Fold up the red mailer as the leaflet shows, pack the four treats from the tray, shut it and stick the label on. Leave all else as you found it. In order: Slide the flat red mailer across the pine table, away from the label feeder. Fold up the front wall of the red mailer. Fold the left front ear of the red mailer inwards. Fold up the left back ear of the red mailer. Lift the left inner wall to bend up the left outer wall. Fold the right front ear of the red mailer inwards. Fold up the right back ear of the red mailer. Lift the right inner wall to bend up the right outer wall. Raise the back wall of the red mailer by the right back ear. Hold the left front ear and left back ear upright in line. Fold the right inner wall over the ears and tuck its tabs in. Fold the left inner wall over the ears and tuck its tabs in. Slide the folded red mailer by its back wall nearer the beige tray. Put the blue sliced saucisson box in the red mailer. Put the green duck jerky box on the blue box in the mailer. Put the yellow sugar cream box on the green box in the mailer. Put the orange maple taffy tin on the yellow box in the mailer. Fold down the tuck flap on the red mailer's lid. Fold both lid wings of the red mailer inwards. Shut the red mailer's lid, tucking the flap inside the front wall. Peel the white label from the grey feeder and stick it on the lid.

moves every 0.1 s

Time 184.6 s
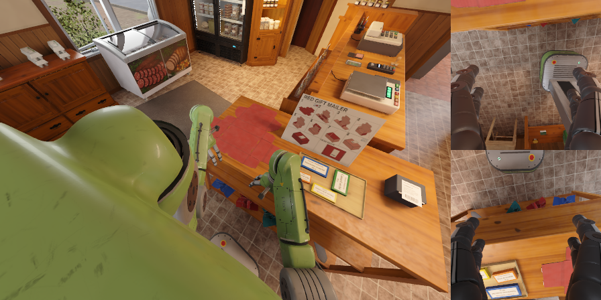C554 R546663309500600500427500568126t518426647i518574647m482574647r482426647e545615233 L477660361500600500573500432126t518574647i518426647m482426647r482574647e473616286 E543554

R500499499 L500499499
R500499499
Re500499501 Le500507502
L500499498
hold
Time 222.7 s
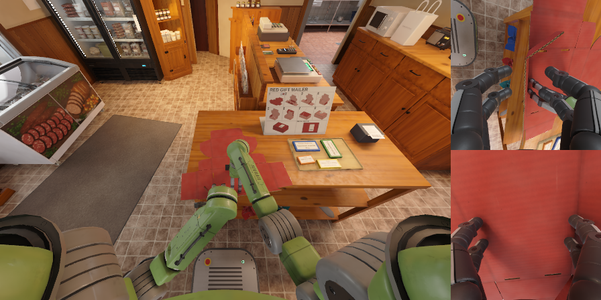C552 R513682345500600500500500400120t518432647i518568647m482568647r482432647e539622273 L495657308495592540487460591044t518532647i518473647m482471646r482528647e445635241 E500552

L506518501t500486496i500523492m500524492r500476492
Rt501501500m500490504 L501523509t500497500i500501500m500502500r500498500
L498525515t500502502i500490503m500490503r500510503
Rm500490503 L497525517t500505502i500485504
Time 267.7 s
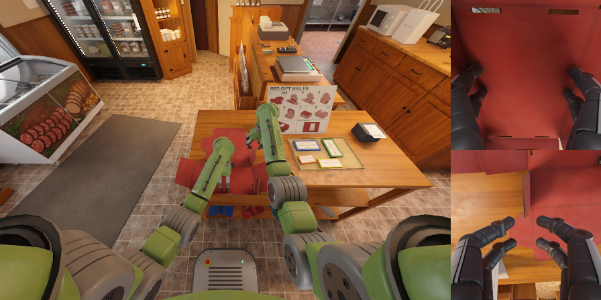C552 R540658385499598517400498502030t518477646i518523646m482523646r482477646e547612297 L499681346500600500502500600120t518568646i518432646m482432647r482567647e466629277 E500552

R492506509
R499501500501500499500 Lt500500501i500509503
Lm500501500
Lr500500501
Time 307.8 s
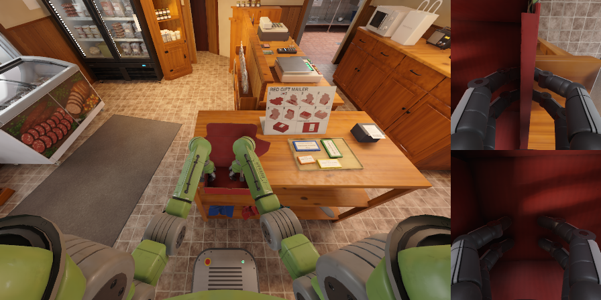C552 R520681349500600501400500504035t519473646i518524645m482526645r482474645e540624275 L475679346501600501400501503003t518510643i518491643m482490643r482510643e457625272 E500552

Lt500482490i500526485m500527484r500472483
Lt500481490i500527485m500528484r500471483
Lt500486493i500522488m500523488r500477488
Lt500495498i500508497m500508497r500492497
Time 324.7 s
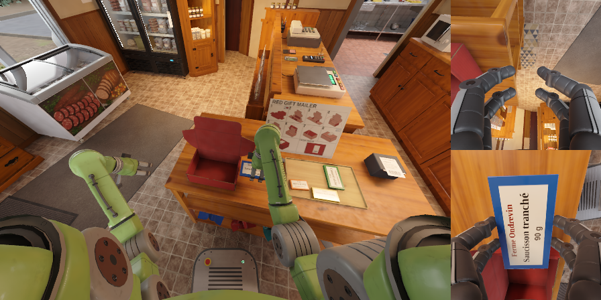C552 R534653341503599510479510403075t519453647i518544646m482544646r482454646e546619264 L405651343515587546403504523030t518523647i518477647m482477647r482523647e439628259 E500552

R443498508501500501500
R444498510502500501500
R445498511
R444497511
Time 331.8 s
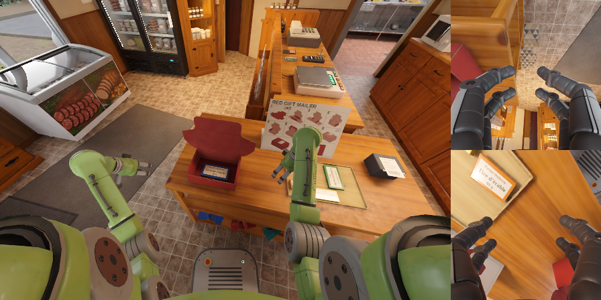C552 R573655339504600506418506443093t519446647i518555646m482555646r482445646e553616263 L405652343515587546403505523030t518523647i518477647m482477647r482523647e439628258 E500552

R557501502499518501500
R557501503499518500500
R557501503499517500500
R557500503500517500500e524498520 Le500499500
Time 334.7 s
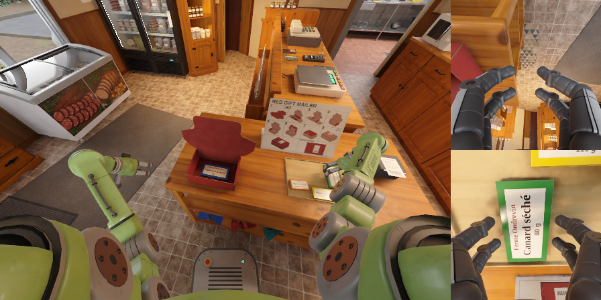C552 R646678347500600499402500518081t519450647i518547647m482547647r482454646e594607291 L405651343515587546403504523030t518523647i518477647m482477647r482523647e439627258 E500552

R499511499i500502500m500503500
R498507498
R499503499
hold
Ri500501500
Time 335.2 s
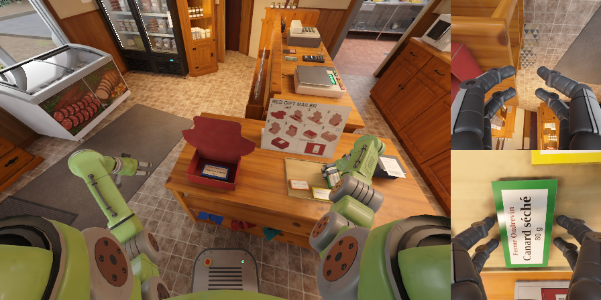C552 R646681347500600500402500518086t519449646i518551647m482551647r482449646e594608291 L405651343515587546403504523030t518523647i518477647m482477647r482523647e439627258 E500552

Rm500501500
Rt500504500i500498500m500498500r500503500
Rt500510500i500492500m500492500r500509500
Rt500501500i500498500m500498500r500502500
Rt500503500i500493500m500493500r500507500
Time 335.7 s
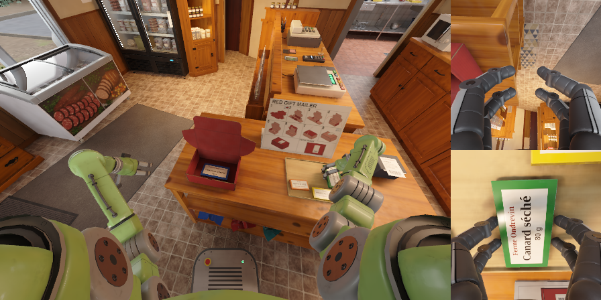C552 R646681348500600500402500518077t519455647i518548647m482547647r482454646e594608291 L405651343515587546403504523030t518523647i518477647m482477647r482523647e439627258 E500552

Rt500506500i500488500m500488500r500511500
Rt500509499i500485499m500485499r500514499
Rt500510499i500485499m500485499r500514499
Rr500514499
Ri500487499
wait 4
R500497498
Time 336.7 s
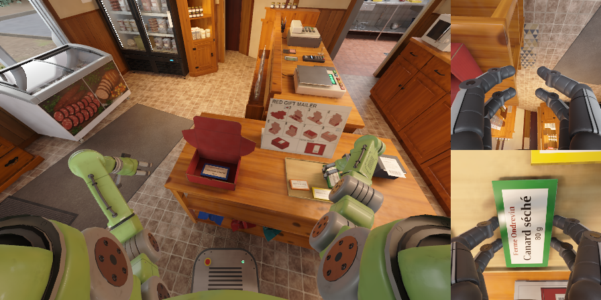C552 R646681348500600500402500518070t519457646i518543646m482543647r482457646e594608291 L405651343515587546403504523030t518523647i518477647m482477647r482523647e439627258 E500552

R499490498
R494472499
R485457498
R471455496500495500500
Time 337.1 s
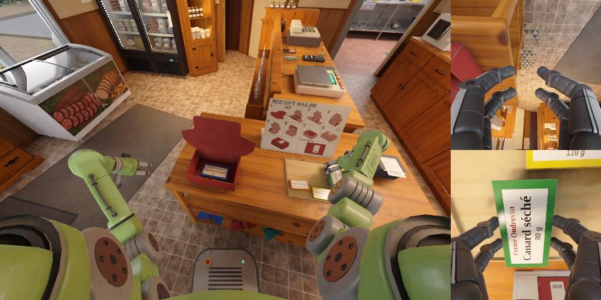C552 R643672347500600500402500518070t519457646i518543647m482543647r482457646e591607289 L405651343515587546403504523030t518523647i518477647m482477647r482523647e438627258 E500552

R457465494500489499500
R448477494500485499500
R445486493500483499500
R444491493501482500500
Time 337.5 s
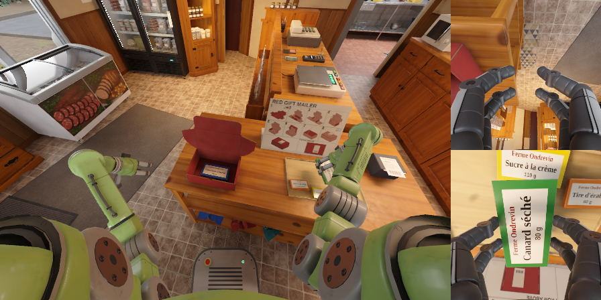C552 R625661345503600501400503500070t519457646i518543647m482543647r482457646e578610283 L405651343515587546403504523030t518523647i518477647m482477647r482523647e439627258 E500552

R443493493501482500500
R444494493500482499500
R443494493500481499500
R443493493500481500500
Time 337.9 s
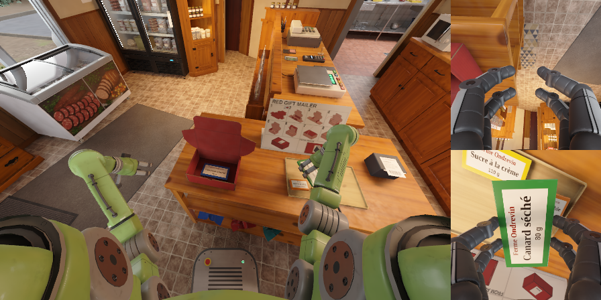C552 R602659343504600503404505474070t519457646i518543647m482543647r482457646e565614274 L405651343515587546403504523030t518523647i518477647m482477647r482523647e439627258 E500552

R443493494501482500500
R444493494501482499500
R444494493501482499500
R444494493500482500500
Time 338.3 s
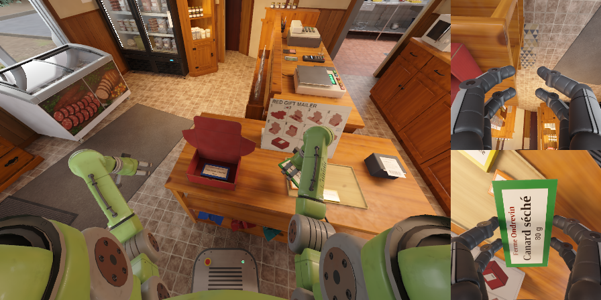C552 R582656341505600506412507453070t519457646i518543647m482543647r482457646e556615265 L405651343515587546403504523030t518523647i518477647m482477647r482523647e439627258 E500552

R444494494500482500500
R443494496501482500500
R443495498501482499500
R443495500500484499500
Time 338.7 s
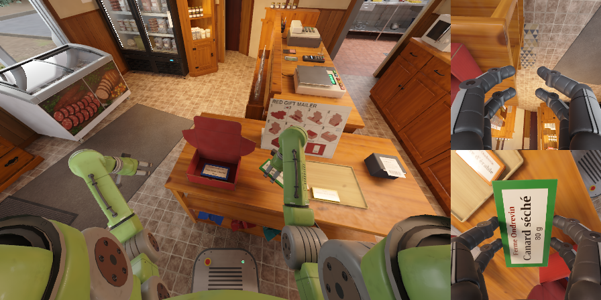C552 R556654339506599508428510431070t519457646i518543647m482543647r482457646e550615260 L405651343515587546403504523030t518523647i518477647m482477647r482523647e439627258 E500552

R444496503500485500500
R444497506501486500500
R445498508501487500500
R445497509501488500500
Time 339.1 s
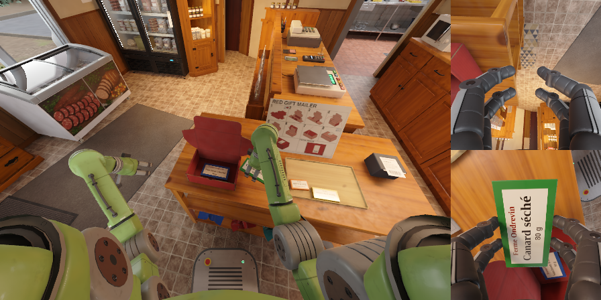C552 R533653342506599510444511418070t519457646i518543647m482543647r482457646e545614263 L405651343515587546403504523030t518523647i518477647m482477647r482523647e439627258 E500552

R445498510501488500500
R445498510501488500500
R445498510501488500500
R446497511501488500500
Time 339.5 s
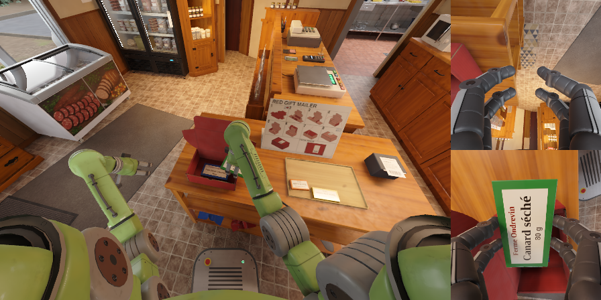C552 R513652346505599511457512411070t519457646i518543647m482543647r482457646e537612271 L405651343515587546403504523030t518523647i518477647m482477647r482523647e439627258 E500552

R446498511501488500500
R446498511501488500500
R450498510501488500500
R468498506501492500500
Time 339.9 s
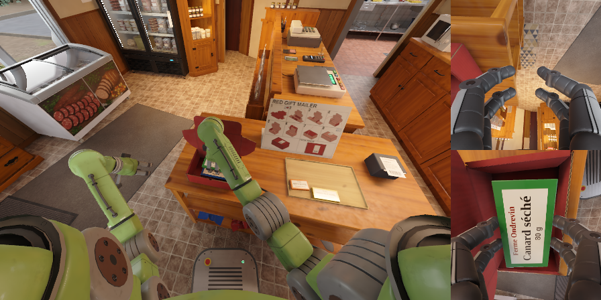C552 R489652351504599513475513404070t519457646i518543647m482543647r482457646e526608280 L405651343515587546403504523030t518523647i518477647m482477647r482523647e440627258 E500552

R488498501
hold
hold
hold
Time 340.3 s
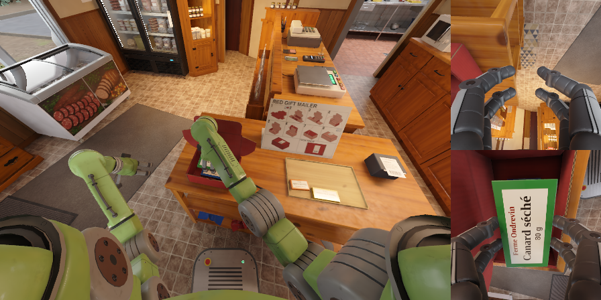C552 R485652352504599513477514404070t519457646i518543647m482543647r482457646e525608281 L405651343515587546403505523030t518523647i518477647m482477647r482523647e440627258 E500552

R501499500500500501500
R501508503499500501500
R503522508496500502500
R505533510494499502500
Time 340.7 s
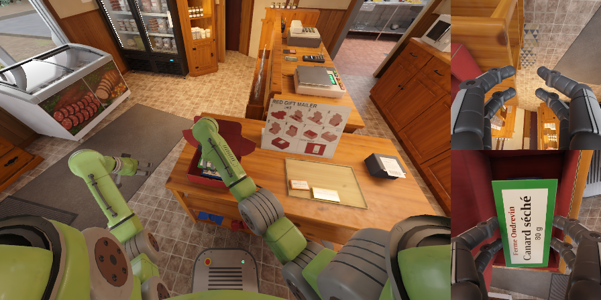C552 R486656353503599511477511403070t519457646i518543647m482543647r482457646e525609283 L405651343515587546403505523030t518523647i518477647m482477647r482523647e440627258 E500552

R505537510493500503500
R504538507494500502500
R503538503495500502500
R501532500497500501500
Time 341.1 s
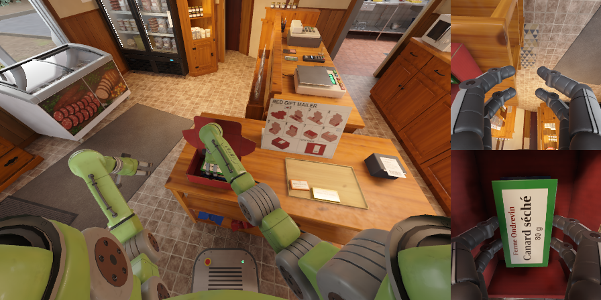C552 R486672356500600501477501403070t519457646i518543647m482543647r482457646e525612288 L405651343515587546403505523030t518523647i518477647m482477647r482523647e440627258 E500552

R501522499499500501500
R501511499
R501505499
R501502499
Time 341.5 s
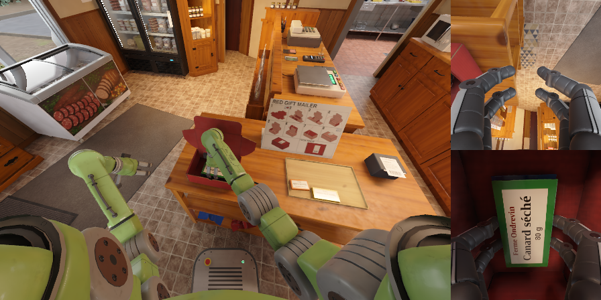C552 R487678356499600500477500403070t519457646i518543647m482543647r482457646e525614288 L405651343515587546403505523030t518523647i518477647m482477647r482523647e440627258 E500552

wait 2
R501501499t500504500i500494500m500493500r500507500
Rt500499500i500500501m500499500r500500501
Ri500501500m500501500r500499500
Rt500499500i500501500m500501500r500499500
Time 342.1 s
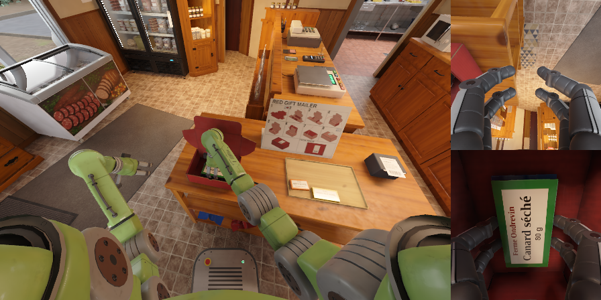C552 R486679356499600500477500403073t519456646i518545647m482545647r482456647e525614289 L405651343515587546403505523030t518523647i518477647m482477647r482523647e440627258 E500552

Rt500498500i500502500m500502500r500498500
Rt500497500i500503500m500503500r500498500
Rt500492500i500508500m500508500r500492500
R501499499500500500500t500494500i500506500m500506500r500493500
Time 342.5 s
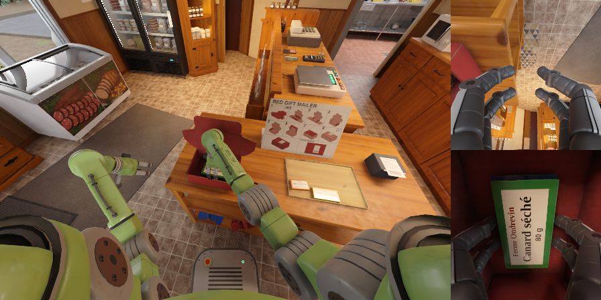C552 R487679356499600500477500403080t519452646i518548647m482548647r482453647e525614288 L405651343515587546403505523030t518523647i518477647m482477647r482523647e440627258 E500552

hold
hold
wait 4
R501497499
R501493499
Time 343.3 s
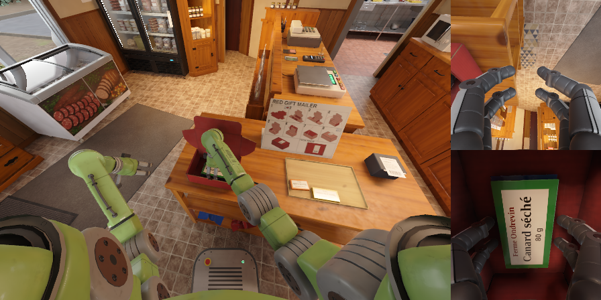C552 R487679356499600500477500403088t519448646i518552647m482552647r482448647e525614288 L405651343515587546403505523030t518523647i518477647m482477647r482523647e440627258 E500552

R499480495502499499500
R497462490506496498500
R501450486510498498500
R512448483511503498500
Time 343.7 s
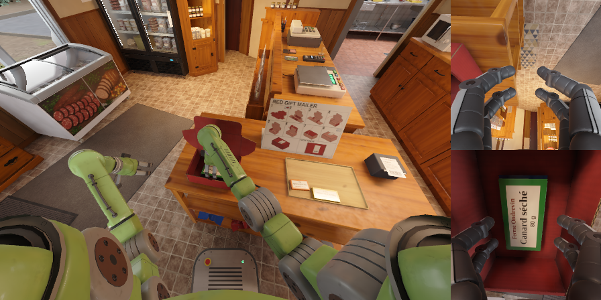C552 R486665353501600508480508402088t519448646i518552647m482552647r482448647e526613282 L405651343515587546403505523030t518523647i518477647m482477647r482523647e440627258 E500552

R528458483508506498500
R543474485502504498500
R554489488496502497500
R559497489493500497500
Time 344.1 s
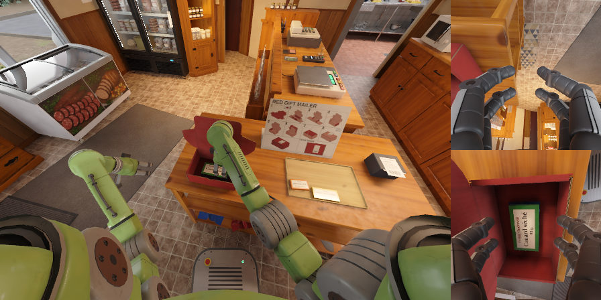C552 R501653348504599514475514404088t519448646i518552647m482552647r482448647e534612274 L405651343515587546403505523030t518523647i518477647m482477647r482523647e439627259 E500552

R559500489493500497500
R558501488493500498500
R558500487493499498500
R559500487493499497500e516501492
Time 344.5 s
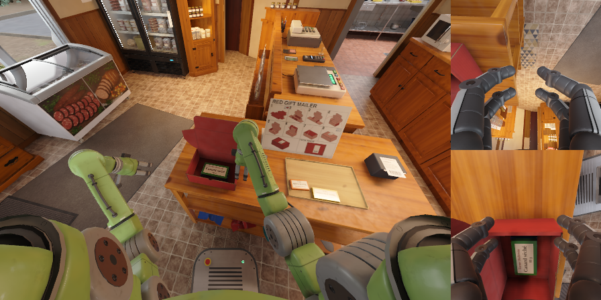C552 R524653343506600504476506403088t519448646i518552647m482552647r482448647e542611269 L405651343515587546403505523030t518523647i518477647m482477647r482523647e439627258 E500552

R559500488494499497500e515505496 Le500500501
R559501488494500497500e514504496
R559501488495500498500e514502495
R558501488496499499500e514504495 Le500499500
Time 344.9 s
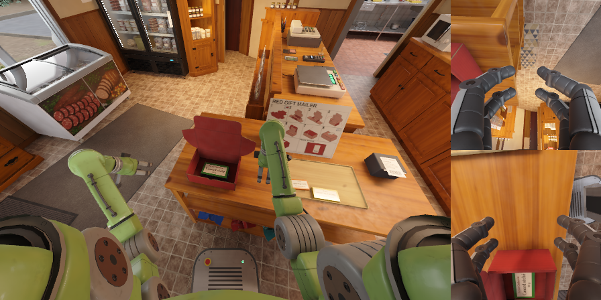C552 R548653339509600497477499403088t519448646i518552647m482552647r482448647e548612267 L405651343515587546403505523030t518523647i518477647m482477647r482523647e439626258 E500552

R558502488498499500500e514506494
R558502487500499501500e513506493 Le500499500
R558502487501499502500
R558501487501499502500
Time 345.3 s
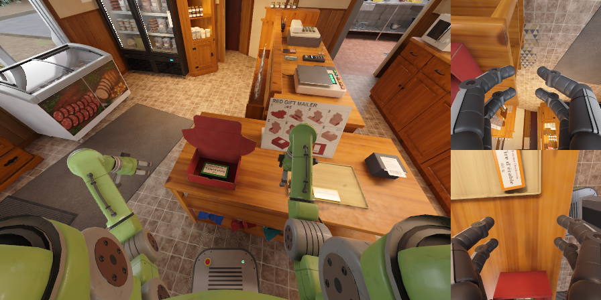C552 R572653334506600496479498402088t519448646i518552647m482552647r482448647e553614264 L405650343515587547403505523030t518523647i518477647m482477647r482523647e439625258 E500552

R558501488501499501500
R557501488501499501500e516501502
R557501488501499501500e518498503
R557501488501499501500e520496505
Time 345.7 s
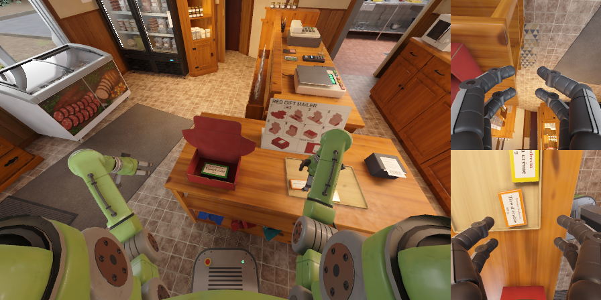C552 R595654329503600497480498402088t519448646i518552647m482552647r482448647e560615265 L405651343515587546403505523030t518523647i518477647m482477647r482523647e439626258 E500552

R558501488502499501500e523497507
R558501488502499502500e526499509 Le500499500
R558501488501499502500
R557501488501499501500
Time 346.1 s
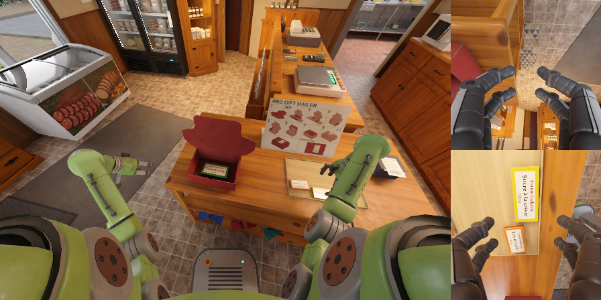C552 R619655324499600499482499402088t519448646i518552647m482552647r482448647e571613269 L405650343515587546403505523030t518523647i518477647m482477647r482523647e439625258 E500552

R545500491501499500500
R523500495
hold
hold
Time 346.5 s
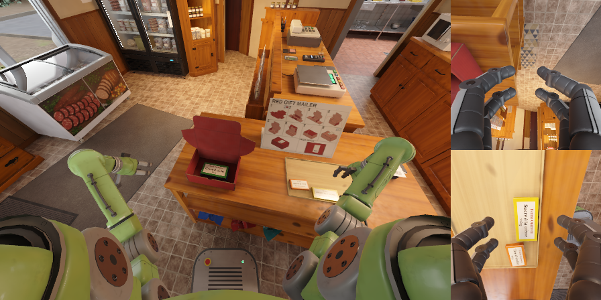C552 R630656322499600500483500402088t519448646i518552647m482552647r482448647e577613270 L405650343515587546403504523030t518523647i518477647m482477647r482523647e439625258 E500552

hold
hold
R496513501t500506500i500498500m500497500r500502500
R491526502t500508500i500496500m500495500r500504500
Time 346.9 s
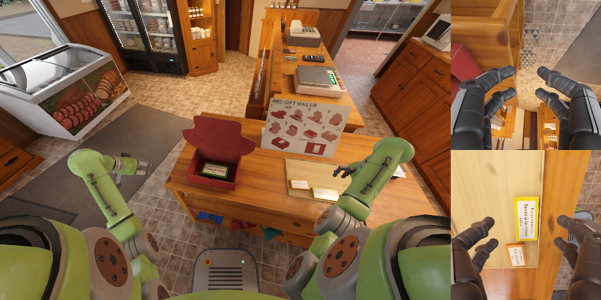C552 R630657322499600500482500402086t519449646i518552647m482551647r482448647e577614270 L405650343515587546403505523030t518523647i518477647m482477647r482523647e439625258 E500552

R489534502m500495500r500504500
R489533503t500502500i500496500m500495500r500504500
R492533502i500496500m500495500r500504500
R494532500i500496500r500504500
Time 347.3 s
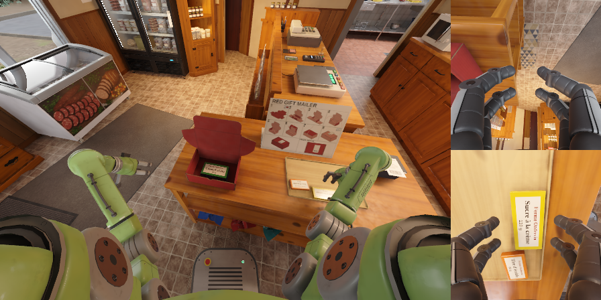C552 R626671324499600500482499402076t519455646i518547647m482545647r482453647e574622269 L405650343515587546403504523030t518523647i518477647m482477647r482523647e439625258 E500552

R497522499t500501500i500496500r500504500
R499512500t500499500i500498500m500498500r500502500
R501504504t500505500i500492500m500492500r500508500
R501501506t500502500i500498500m500498500r500502500
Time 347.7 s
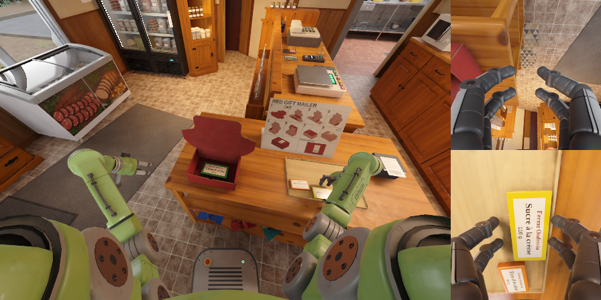C552 R625678324499600500482500402071t519456646i518543647m482542647r482457647e573625269 L405650343515587546403504523030t518523647i518477647m482477647r482523647e439625258 E500552

R501499509t500501500i500501500m500501500
R501499510i500501500m500504500r500498500
R501501508m500502500r500498500
R501502506m500501500
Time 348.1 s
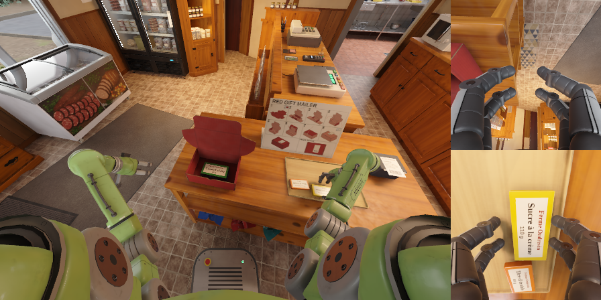C552 R626678328499600500483500402071t519457646i518544647m482543647r482458647e575624272 L405650343515587546403504523030t518523647i518477647m482477647r482523647e439625258 E500552

R500504502
R500506498
R499506496
R499504497
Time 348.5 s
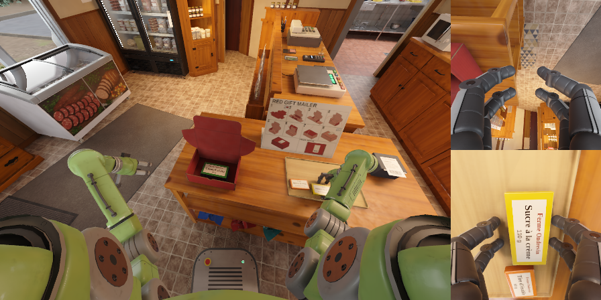C552 R626680328499600500483500402070t519457646i518543647m482543647r482457647e575625272 L405650343515587546403504523030t518523647i518477647m482477647r482523647e439625258 E500552

hold
hold
hold
Rt500506500i500494500m500494500r500506500
Rt500511500i500489500m500489500r500511500
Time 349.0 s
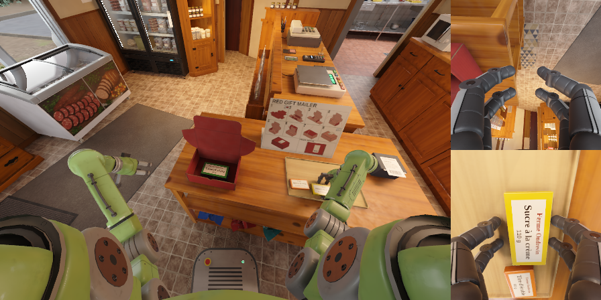C552 R626680328500600500483500402066t519460647i518542647m482541647r482458647e575625272 L405650343515587546403505523030t518523647i518477647m482477647r482523647e439625258 E500552

Rt500511500i500488500m500488500r500512500
Rt499500500i500498500m500498500r500502500
Rt500501499i500495499m500495499r500503499
Rt500505498i500490498m500490498r500508498
R500502499r500509498
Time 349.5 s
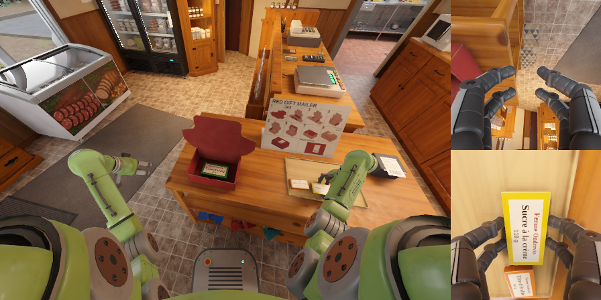C552 R626680328500600500483500402054t518466646i518536646m482535646r482465646e575625272 L405650343515587546403505523030t518523647i518477647m482477647r482523647e439625258 E500552

Rt500510499i500486498m500486498r500514498
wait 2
R500499499
R500496499
R496483499499500499500
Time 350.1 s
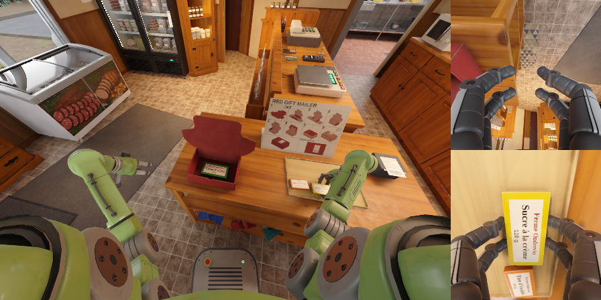C552 R626679328499600500482499402053t518467646i518535646m482534646r482466646e575625271 L405650343515587546403504523030t518523647i518477647m482477647r482523647e439625258 E500552

R490463500496500497500
R477454502495500497500
R463458504497500498500
R452471505499501499500
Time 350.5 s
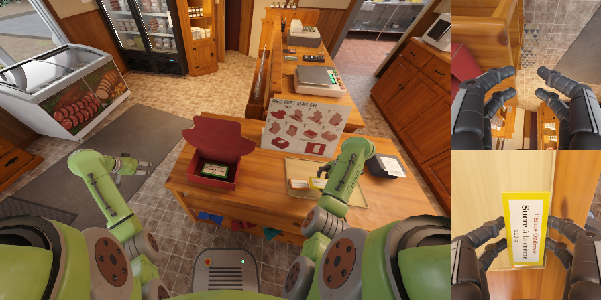C552 R617665329503600495482496402053t518467646i518535646m482534646r482466646e570619272 L405650343515587546403504523030t518523647i518477647m482477647r482523647e439625258 E500552

R446481507501501499500
R444487508502500500500
R443490508502500500500
R443491508502500500500
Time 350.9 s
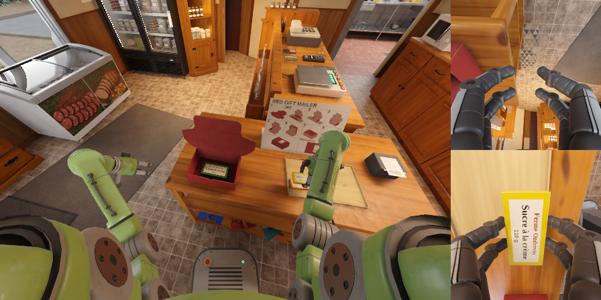C552 R596659333505600498482499402053t518466646i518535646m482534646r482466646e560616267 L405650343515587546403504523030t518523647i518477647m482477647r482523647e439625258 E500552

R443492508502500501500
R443491508502500501500
R443491508502501500500e486497495
R443491508502501500500e487500498
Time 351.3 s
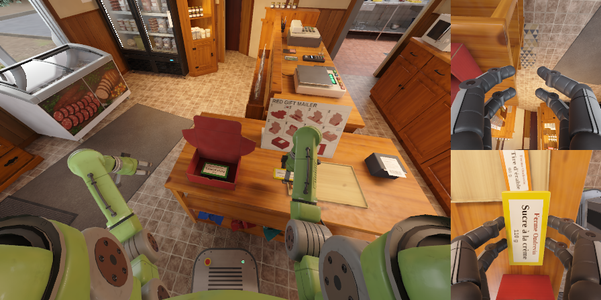C552 R570655337506600501481502402053t518467646i518535646m482534646r482466646e554614264 L405650343515587546403504523030t518523647i518477647m482477647r482523647e439625258 E500552

R443492508502500501500e488499500
R443493509503500501500e488498503
R444494509e488501507 Le500499500
R444495509503501501500
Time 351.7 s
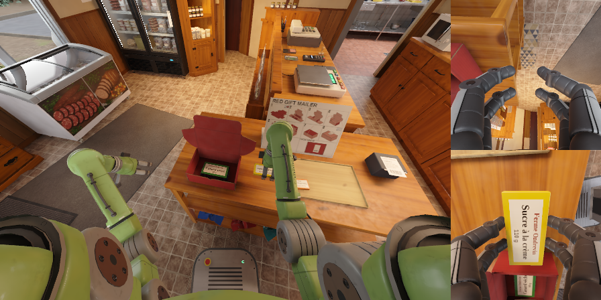C552 R546652341506600504481505402053t518467646i518535646m482534646r482466646e548614265 L405650343515587546403505523030t518523647i518477647m482477647r482523647e439625258 E500552

R444496509
R443498508503501502500
R443498509
R444498509503500502500
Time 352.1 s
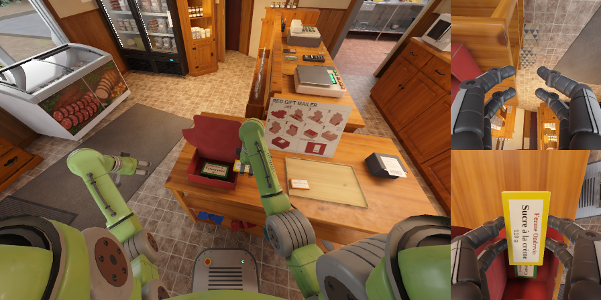C552 R523651345505600507479508403053t518467646i518535646m482534646r482466646e542613269 L405650343515587546403504523030t518523647i518477647m482477647r482523647e440625258 E500552

R445498509503500502500
R445498508503501502500
R445498509503501502500
R445498509503501502500
